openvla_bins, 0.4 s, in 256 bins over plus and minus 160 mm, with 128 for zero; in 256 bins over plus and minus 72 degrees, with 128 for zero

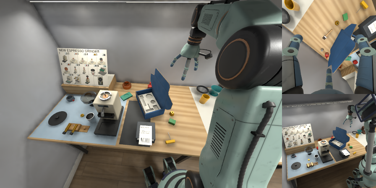R 256 -144 566, 0 69 73, -98 15 -14, 142, tips 0 -82 146, 71 41 147, -71 41 146. Base. Camera 1463, 0 -69 -72

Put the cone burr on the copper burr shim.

128 128 128 128 128 128 255 128 128 128 128 128 128 128 128 128 129 117 129
